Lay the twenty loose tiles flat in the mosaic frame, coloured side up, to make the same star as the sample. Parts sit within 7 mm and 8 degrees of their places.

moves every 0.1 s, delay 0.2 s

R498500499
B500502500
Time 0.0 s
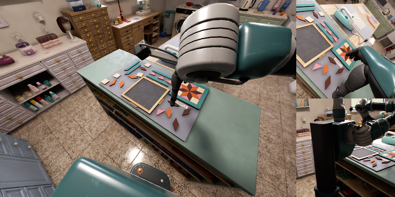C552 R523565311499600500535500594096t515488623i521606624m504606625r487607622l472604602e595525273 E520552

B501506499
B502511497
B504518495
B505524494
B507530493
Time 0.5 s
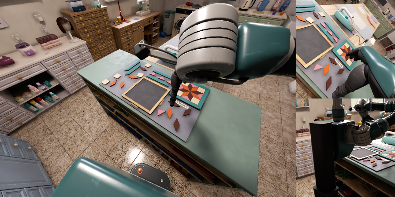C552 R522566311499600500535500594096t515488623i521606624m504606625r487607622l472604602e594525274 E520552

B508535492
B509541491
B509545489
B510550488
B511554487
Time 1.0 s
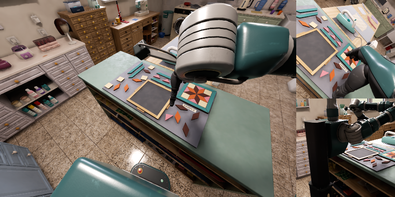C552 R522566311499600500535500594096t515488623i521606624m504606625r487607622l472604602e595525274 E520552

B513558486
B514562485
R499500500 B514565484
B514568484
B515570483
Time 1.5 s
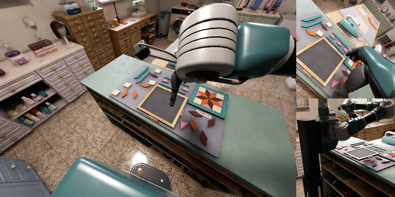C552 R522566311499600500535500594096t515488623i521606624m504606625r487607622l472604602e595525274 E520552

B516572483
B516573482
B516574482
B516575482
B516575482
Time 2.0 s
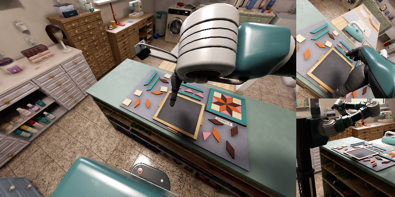C552 R523566311499600500535500594096t515488623i521606624m504606625r487607622l472604602e595525273 E520552

B516574483
B516573483
B516572483
B515570483
B515567484
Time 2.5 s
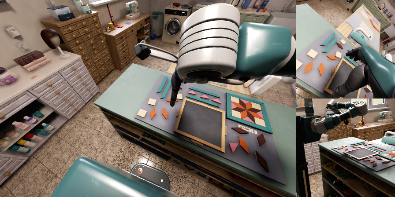C552 R523566311499600500535500594096t515488623i521606624m504606625r487607622l472604602e596525273 E520552

B514564485
B513560485
B512557486
B511553487
B510549488
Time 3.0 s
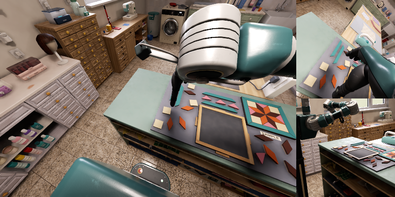C552 R523566311499600500535500594096t515488623i521606624m504606625r487607622l472604602e598525272 E520552

B509543490
B508538491
B507533492
B506528493
B504522495
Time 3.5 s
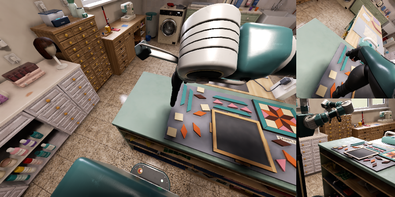C552 R523566311499600500535500594096t515488623i521606624m504606625r487607622l472604602e597525272 E520552

B503516496
B502510497
hold
hold
hold
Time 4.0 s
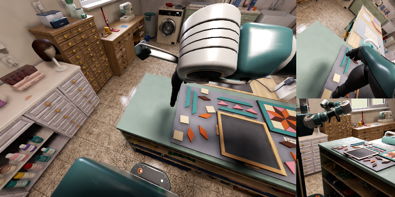C552 R523566310499600500535500594096t515488623i521606624m504606625r487607622l472604602e596525273 E520552

hold
hold
hold
Rm500499500
Ri498500500m500485500r500492501l500499501
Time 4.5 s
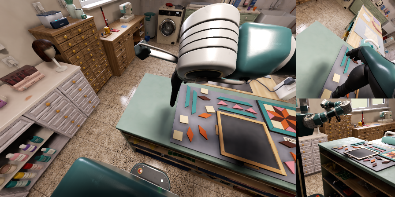C552 R523566311499600500535500594096t515488623i521606624m504606625r487607622l472604602e595525273 E520552

Ri496500500m500453485r500462496l502480507
Ri495500500m501445465r502438471l505448498
Rm502460454r502448450l507438471
Ri498500500m502484465r503475452l505460452
Rl502488464
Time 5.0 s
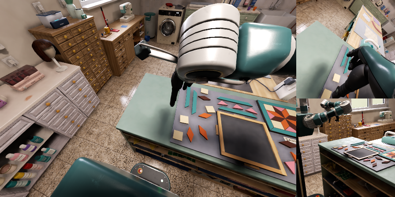C552 R523566311499600500535500594076t515488623i517605624m505552600r488552605l475564606e595525273 E520552

Rl500501483
hold
Rr500501499
R498501498499500501500l500500499
R497502497498500502500
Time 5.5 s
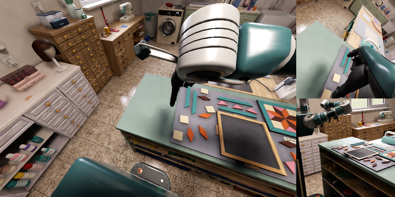C552 R523566311499600500535500594072t515488623i515606624m506544575r490540567l479539560e595525273 E520552

R496504496496500504500
R495505496495499505500e505514502
R493506494493499507500e505518503
R492507492491499509500e506521502
R491508491489500511500e507523501
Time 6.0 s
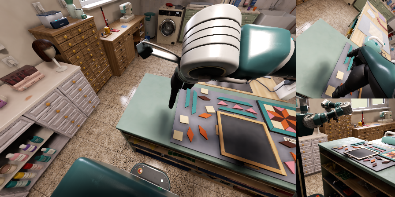C552 R521568309492599493533510594072t515488623i515606624m506544575r490541566l478539560e597530274 E520552

R491508489488499512500e508528501
R490508488487499514500e508531500
R490507487485499516500e507531498
R490505486484500517500e509534496
R490503485483500518500e509538495
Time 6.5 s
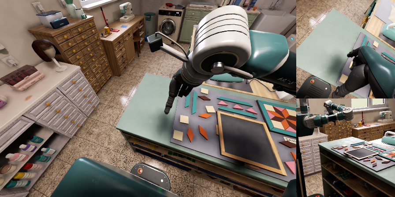C552 R516571303472593474528534590072t515488623i515606624m506544575r490541566l478539560e599540275 E520552

R491501485482500520500e507540493
R493498486481500522500e508544489
R492494487480502525500e507544486
R488483495476507533500e506544483
R485466510469514543500e504545481
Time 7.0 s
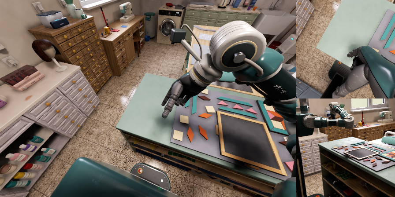C552 R511570294440560447506570571072t515488623i515606624m506544575r490541566l478539560e604564271 E520552

R492450529462521551500e502545479
R510442548457526555500e501543476
R535444566453529557500e501542471
R563456580451531557500e499541468
R592478589449531558500e498539466
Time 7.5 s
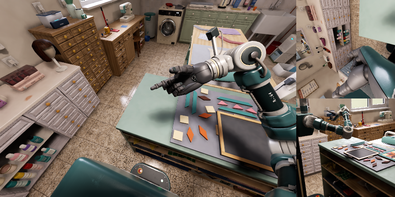C552 R513542313414457471450583525072t515488623i515606624m506544575r490541566l478539560e605585260 E520552

R617506591448532558500e497536463
R632537585447531558500e497530464
R620557574447526553500e500516474
R588566565448518547500e505498490
R560568557450512543500e510483502
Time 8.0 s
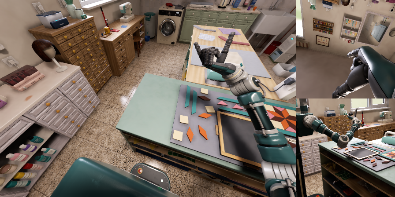C552 R574547359497424565403518516072t515488623i515606624m506544575r490541566l478539560e603600243 E520552

R549571546452512541500e511478506
R554569532456516540500e512476506
R561557519462521539500
R565543507467524538500
R562532498472525536500e509472507
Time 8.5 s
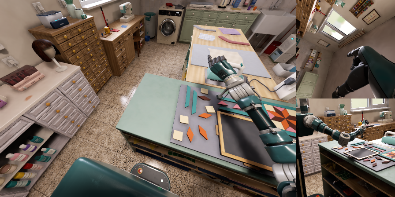C552 R604582380544499590414472542072t515488623i515606624m506544575r490541566l478539560e608593244 E520552

R556527489475525534500e508474506
R547525483477524533500e507475506
R540521478479523532500e506477505
R533516474481522530500e505479503
R524513472483521527500e504481502
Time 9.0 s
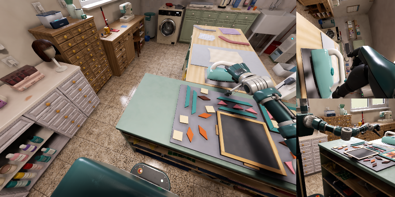C552 R635603373551572548470462588072t515488623i515606624m506544575r490541566l478539560e613578247 E520552

R518509472485520525500e504481503
R513506473487518523500e503484502
R510503475489516520500e502488501
R506501478490513517500e501490502
R503499480491511515500e501490502
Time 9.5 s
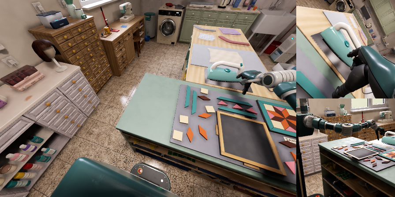C552 R644609359522597514514482597072t515488623i515606624m506544575r490541566l478539560e615569247 E520552

R501498483493510513500e501491501
R500498486495508510500e501493501
R500498490496505507500e500495502
R499498494497503504500
R498498497
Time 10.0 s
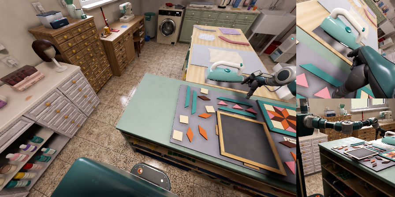C552 R645609350502600501532498595072t515488623i515606624m506544575r490541566l478539560e616565247 E520552

hold
R498500499500500500500
hold
hold
hold
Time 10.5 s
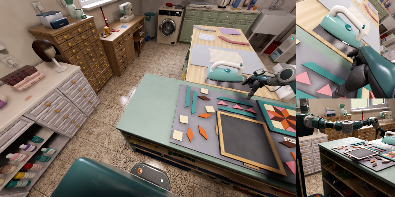C552 R644609350500600500533500594072t515488623i515606624m506544575r490541566l478539560e616565247 E520552

R498498499
R497498498
hold
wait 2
R499500501t500503501i500497501
R499501502t500509502i500492502
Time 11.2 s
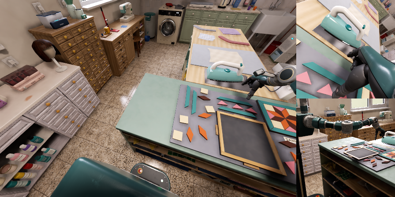C552 R644609349500600500533500594072t515488623i515606624m506544575r490541566l478539560e616565246 E520552

R500504503t500511501i500489501
R500507504t500512500i500488499
R501509504t500509497i500489493
R500511505t500508493i500495496
R500512504i500497495
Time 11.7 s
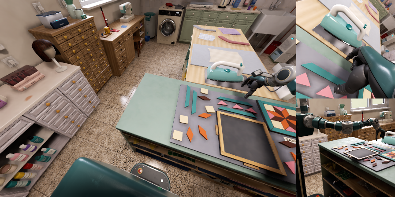C552 R645611351500600500533500594051t515501624i515591625m506544575r490541566l478539560e615565248 E520552

R500513504t500504500i500497500m500500499l501500499
R500513503t500509501i500489497m500500497r500500497l501501498
R499513503t499500498i499500498m500499500r500499500l501500500
R499512502t497498496r500500501l500500501
R499512501t500496497i500506500l500500501
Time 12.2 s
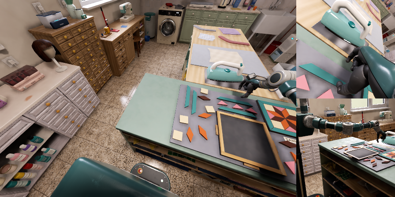C552 R646619354500600500533500594034t515513620i515580618m506544573r490540565l479539559e613569252 E520552

R499511500
R499509500m500501500
R498506499
R498504499
hold
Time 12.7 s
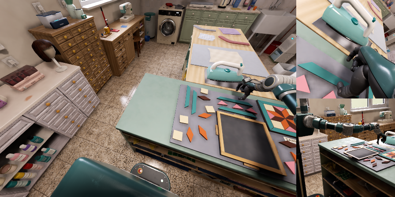C552 R646625354500600500533500594041t515509617i515585618m506544574r490540566l479539560e612571253 E520552

hold
hold
E493499
E472497
E441493
E407489
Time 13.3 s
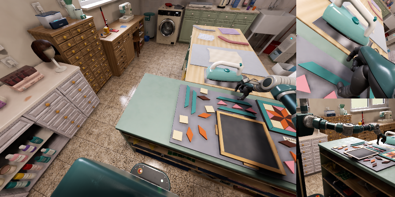C552 R645625356500600500532500595041t515509617i515585618m506544574r490540566l479539560e612572255 E519552

E377485
E356483
E346482
E349482
E365484
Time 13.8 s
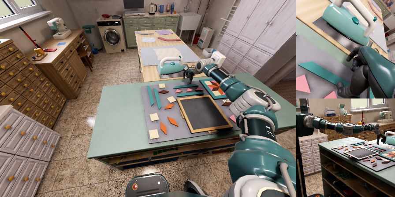C548 R545627418500600500471500596041t515509617i515585618m506544574r490540566l479539560e577573316 E484548

E392487
E428491
hold
hold
hold
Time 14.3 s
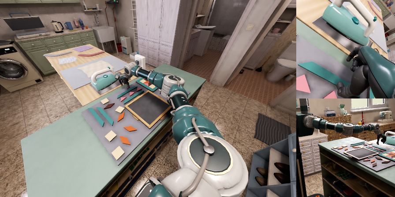C544 R443628415500600500426500567041t515509617i515585618m506544574r490540566l479539560e523574344 E453544

hold
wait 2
R500500498500500501500t500499501i500500501
R501502498502500503500t500496506i500504506
R502505497505501505500t500496506
R502509497506501507500t501498504
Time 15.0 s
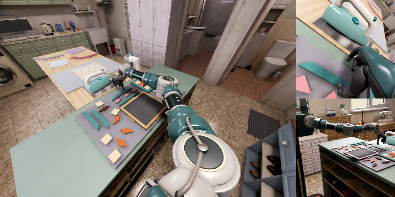C544 R439628414499600500425499566042t515508618i515586619m506544574r490540566l479539560e521574344 E452544

R502511496506500507500t500499502
R500507497
hold
R499499498500500501500
hold
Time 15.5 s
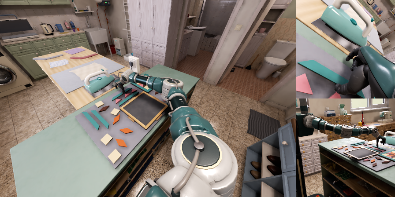C544 R439632414490599508426487566047t515504624i515590624m506544574r490540566l479539560e527578344 E452544

hold
R501502498
R501504499
R501505499
R500503498
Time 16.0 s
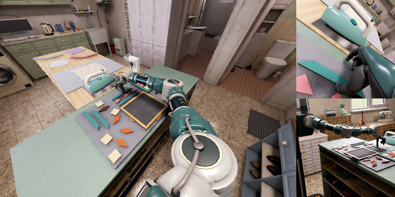C544 R440633414490599508426487566047t515504624i515590624m506544574r490540566l479539560e527578343 E452544

R499501499
R497499501
R494498503
R493499504
R493499504t498501499
